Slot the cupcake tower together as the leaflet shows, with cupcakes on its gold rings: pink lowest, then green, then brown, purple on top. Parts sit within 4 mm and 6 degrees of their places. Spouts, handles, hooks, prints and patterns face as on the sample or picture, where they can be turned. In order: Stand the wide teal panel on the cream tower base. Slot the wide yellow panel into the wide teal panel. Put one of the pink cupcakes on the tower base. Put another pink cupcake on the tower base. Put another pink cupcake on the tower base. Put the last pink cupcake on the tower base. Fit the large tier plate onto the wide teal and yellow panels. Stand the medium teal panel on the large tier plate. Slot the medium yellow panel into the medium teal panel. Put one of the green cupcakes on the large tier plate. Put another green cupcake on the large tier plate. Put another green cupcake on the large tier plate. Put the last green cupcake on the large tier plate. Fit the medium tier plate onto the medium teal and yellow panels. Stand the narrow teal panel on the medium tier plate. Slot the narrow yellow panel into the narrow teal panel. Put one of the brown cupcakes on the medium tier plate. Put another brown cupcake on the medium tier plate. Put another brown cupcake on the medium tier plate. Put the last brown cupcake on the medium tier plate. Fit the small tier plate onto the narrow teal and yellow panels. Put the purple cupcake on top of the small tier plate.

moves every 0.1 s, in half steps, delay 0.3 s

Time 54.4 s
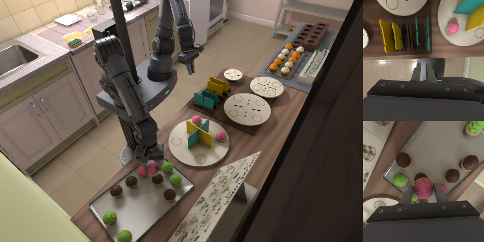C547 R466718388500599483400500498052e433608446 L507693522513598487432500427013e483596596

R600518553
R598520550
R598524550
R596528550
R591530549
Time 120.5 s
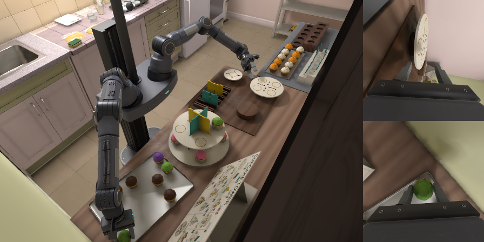C547 R435739322508596472404500472051e424653410 L608727560521521404504402480061e530674627

R500498502
hold
hold
hold
hold
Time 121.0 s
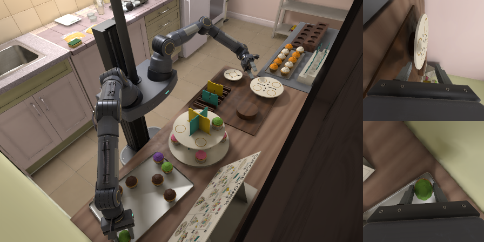C547 R435739322509596472404500472048e423653410 L608727560521521404504402480061e530674627

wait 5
R502480508
R508458519
R520438541
R532428561
R537422572
R539420574
R539424574
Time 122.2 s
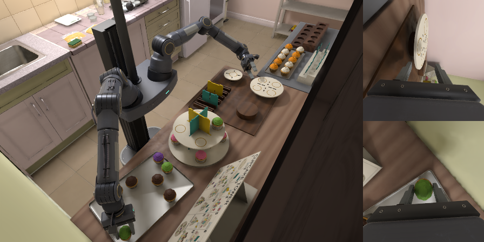C547 R438730328509595472404500472048e426638416 L608727560521521404504402479061e530674627

R540424576
R540428578
R543430581
R545442585
R548446588
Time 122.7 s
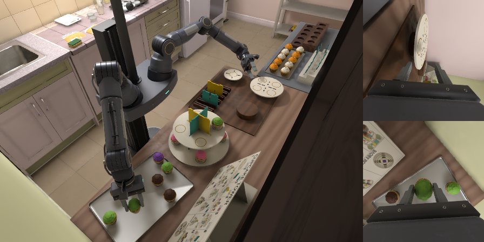C547 R448710347509595471404500472048e428616434 L608727560521521404504402480061e530674627

R549454592
R549462594
R552472596
R552476598e502472561
R552476596
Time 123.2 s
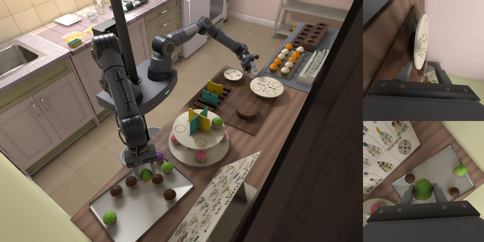C547 R460697370509595471404500472048e426603451 L608727560521521404504402480061e530674627

R552476596
R552478598
R550480596
R552478598
R552476598
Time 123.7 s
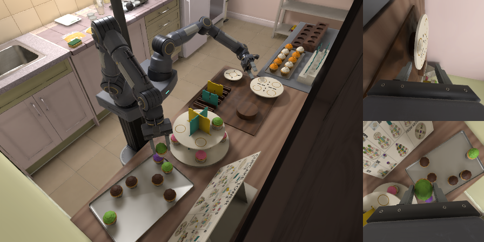C547 R474690396509595471404500472048e425596466 L609727560521521404504402480061e530674627

R552476598
R552478598
R552478596
R550478596
R552478598
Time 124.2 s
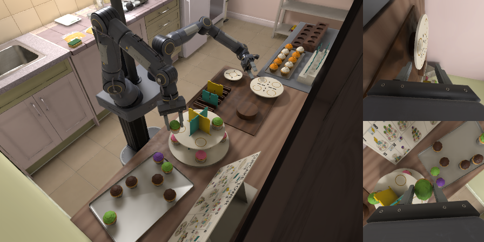C547 R488685421509595471404500472048e424594477 L608727560521521404504402480061e530674627

R552480596
R552488598
R550504596e539510553
R543534583
R536564566
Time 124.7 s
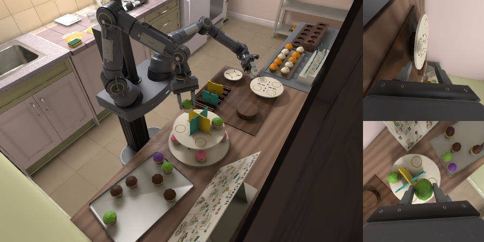C547 R502679447508595471404500472048e429594488 L609727560521521404504402480061e530674627

R521592543
R508598519500500500500
R499584506
R498558500
R496530499
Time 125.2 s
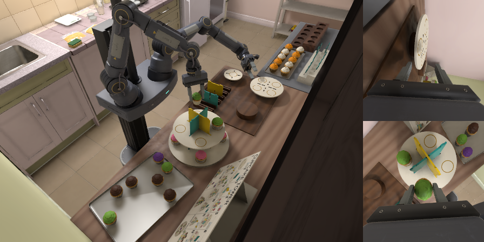C547 R512694464508595471404500473048e443599499 L609727560521521404504402480061e530673627

hold
hold
hold
hold
hold
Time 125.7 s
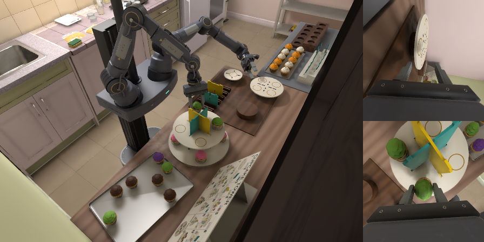C547 R512705465508595471404500472048e447602499 L608727560521521404504402480061e530673627

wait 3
R497512496
R497526496
R495530497
R498524498500500500521
R498512500
hold
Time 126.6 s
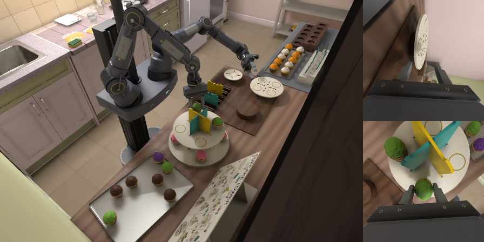C547 R512709464508595471404500472048e449603500 L609727560521521404504402480061e530673627

R496498501
hold
hold
hold
hold
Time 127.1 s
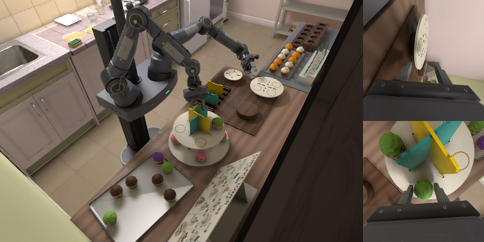C547 R512711464508595471404500472068e451604500 L608727560521521404504402480061e530673627

R498478500
R498452500
R498420500502502500500
R495402495502504500500
R484396479504506499500
R472410461504508501500
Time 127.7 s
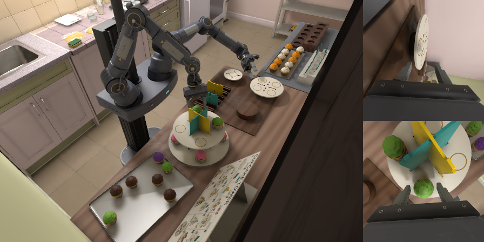C547 R512705464508596471404500472069e446601499 L609727560521521404504402480061e530673627

R456442433504510501500
R444470411504510501500
R437496400504508501500
R437508398504508501500
R438514402502508500500
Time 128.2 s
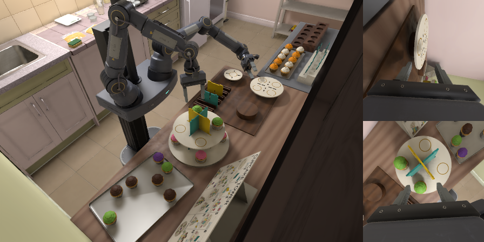C547 R506684454506596474402500479069e433595489 L609727560521521404504402480061e530674627

R438518402502508500500
R438528404502508502500
R441540410504506501500
R446558415504508499500
R450572424504508499500
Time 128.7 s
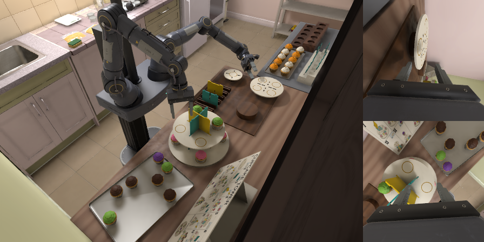C547 R490687428504597478401501486069e429595477 L608727560521521404504402480061e530674627

R458586435502508502500
R462594442502508502500
R468596451502506500500
R469596457504506499500
R475580466502506500500
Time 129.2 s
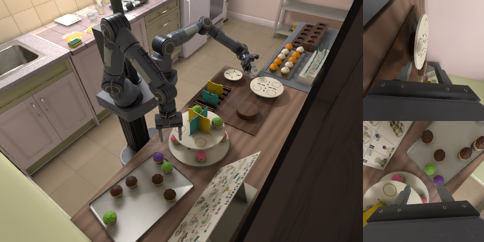C547 R479703409502598481400500492069e435599467 L608727560521521404504402480061e530674627

R483554475502504500500
R489528488
hold
hold
hold
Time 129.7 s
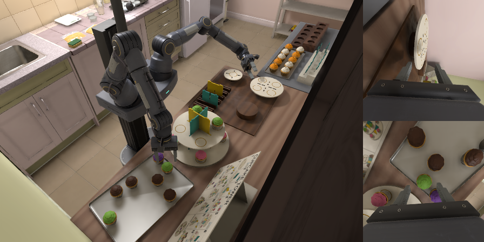C547 R473725399500599483400500497069e444609453 L609727560521521404504402480061e530674627

R500514500
R500530498500500498497
R498546498
R496548499
R498548500500500500497
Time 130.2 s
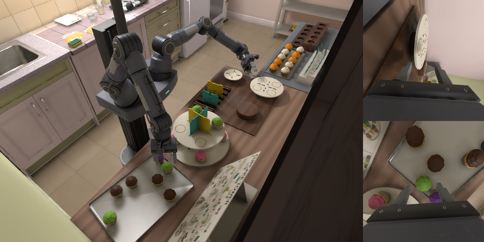C547 R473728399500599483400500497069e446611452 L608727560521521404504402480061e530674627

R498538500
R498522500500500500497
hold
R498498500500500500497
hold
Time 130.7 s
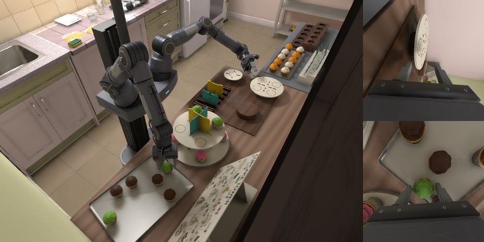C547 R473739399500599483400500498060e450617447 L609727560521521404504402480061e530674627

R498498498500500498497
hold
hold
hold
R498500500500500500497
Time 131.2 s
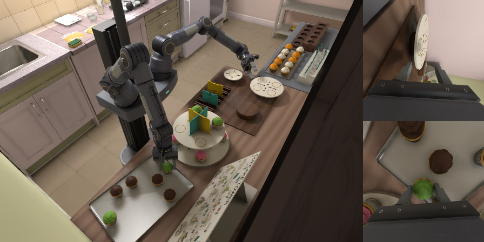C547 R473739399501599483400500497056e450617447 L609727560521521404504402480061e530674627

R498500500500500500496
hold
hold
hold
hold
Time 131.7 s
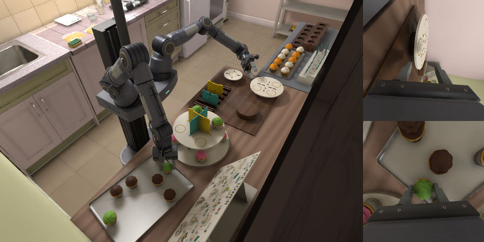C547 R473739399501599483400500498051e450617447 L608727560521521404504402480061e530674627

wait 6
R498502500
hold
hold
hold
R500482502
R505458503
R514428507
R525408513
R536398517
R541400520
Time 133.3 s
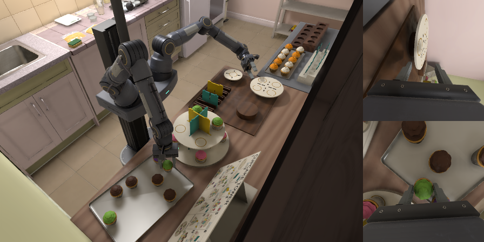C547 R474732400501599483400500498051e448613451 L609727560521521404504402480061e530674627

R552408526
R564420532
R579440537
R586464544
R593488547
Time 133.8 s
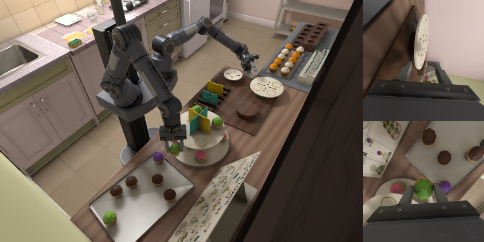C547 R488707406501599483400501498051e444604464 L608727560521521404504402480061e530674627

R588504544
R573514537
R550514527
R523510512
hold
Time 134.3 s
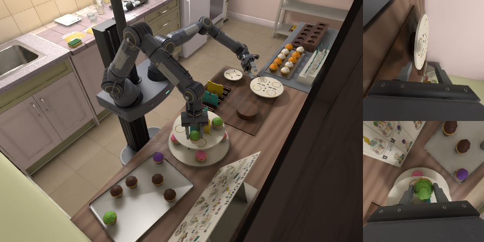C547 R510704418500599483400500498051e455609470 L609727560521521404504402480061e530673627

hold
hold
R496498501
hold
R496504499
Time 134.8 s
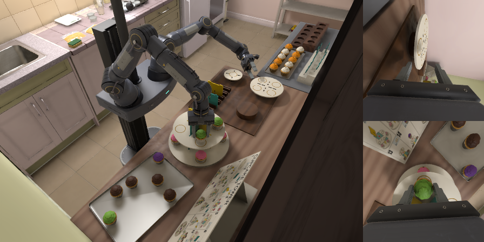C547 R513705419501599483400500498051e457610471 L608727560521521404504402480061e530673627

R496518499
R496526499
R498526498
R498518498500500500518
hold
hold
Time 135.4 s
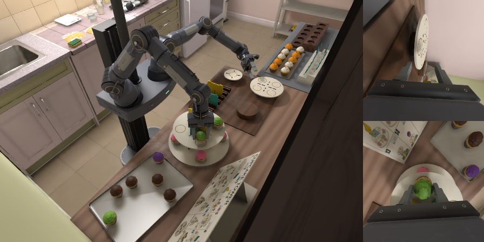C547 R513710419501599483400500498051e459612470 L609727560521521404504402480061e530673627

hold
hold
hold
hold
hold
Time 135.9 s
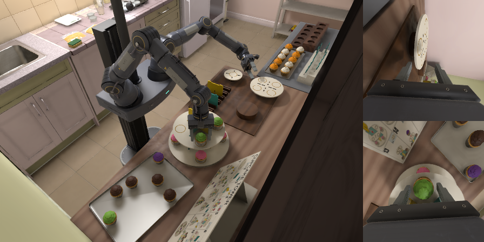C547 R513711419501599483400500498069e459612470 L609727560521521404504402480061e530673627

hold
R496478501
R496454499
R488430492500498500500
R476426482500494500500
R447452462500484500500
R421490440500476500500
R409516430500474500500
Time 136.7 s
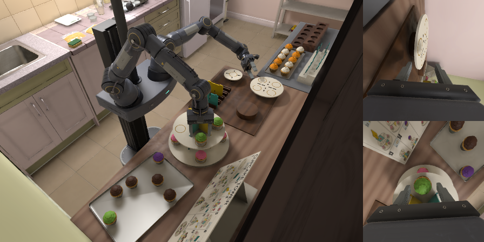C547 R511699417501599483400500496069e453608470 L609727560521521404504402480061e530673627

R411524432500474500500
R411526432500474500500
R409528432500474500500
R409528432500472500500
R409528432500472500500
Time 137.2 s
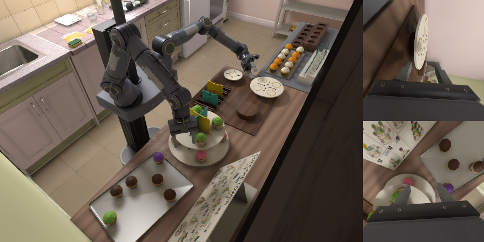C547 R490701401505599484404500473069e440604459 L608727560521521404504402480061e530674627

R411526434500474500500
R411526432500474500500
R411528432500474500500
R411528432498474500500
R411528434498472500500
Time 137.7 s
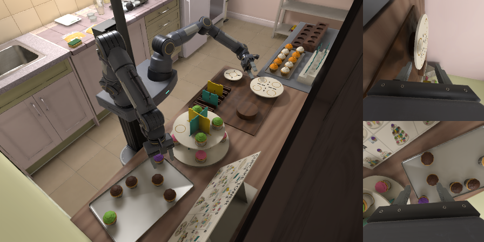C547 R467709383509599486413500451069e428607446 L608727560521521404504402480061e530674627

R409528432500472500500
R409528432500472500500
R409528432500472500500
R411526434500474500500
R412528436500474500500
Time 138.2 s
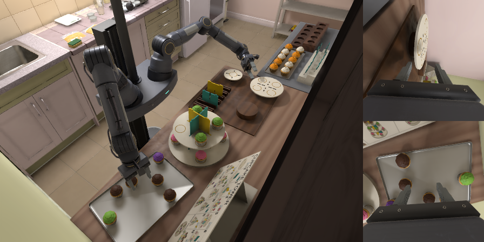C547 R445716365512599488428500431069e418614433 L608727560521521404504402480061e530674627

R414528436498474500500
R416526437498474500500e471558455
R433520450500480498500
R453514467500486500500
R474508483498492500500
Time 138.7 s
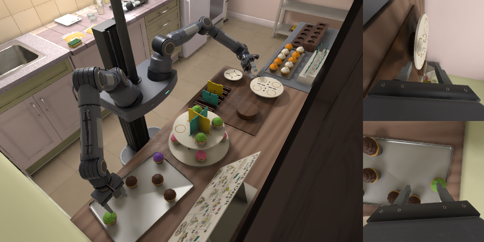C547 R423724347514599491446500416069e409627420 L608727560521521404504402480061e530674627

hold
R498498500
hold
hold
hold
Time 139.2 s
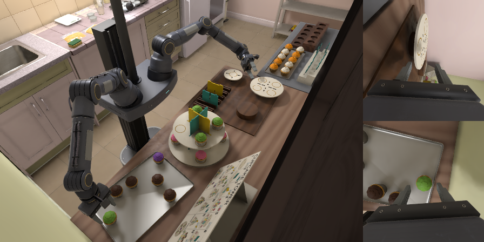C547 R416726342515599492452500412069e406633417 L608727560521521404504402480061e530674627

R500498502
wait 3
R498514500
R498530500500500500497
R498544500
R498548500
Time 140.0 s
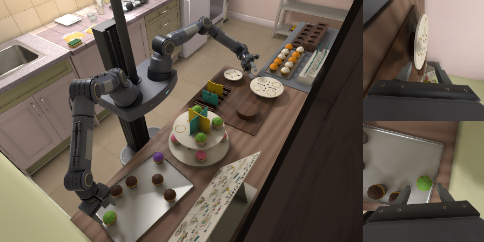C547 R417726342515599492452500412069e406633417 L608727560521521404504402480061e530674627

R498548502
R498538502500500500497
R500522500
R500506500500500500497
hold
